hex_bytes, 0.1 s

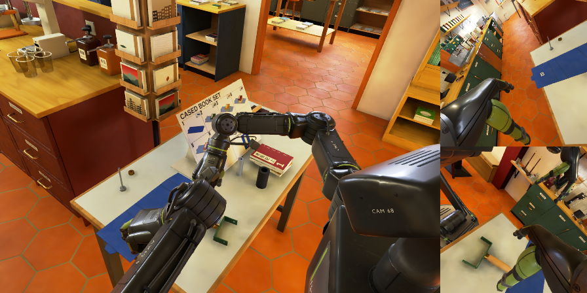R 19 639 585, 1 100 0, -38 0 -92, 96, tips 15 -12 123, 23 106 124, 6 106 125, -10 40 66, -21 39 60. L -100 543 348, 0 100 0, 94 0 -34, 96, tips 15 12 123, 23 -106 124, 6 -106 125, -10 -40 66, -21 -39 60. Base. Camera 778, 4 61 79, 100 -7 0

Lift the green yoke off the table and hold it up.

800800800800800800000800800800800800800800800800800800800800800800800800800800800800000800800800800800800800800800800800800800800800800800800
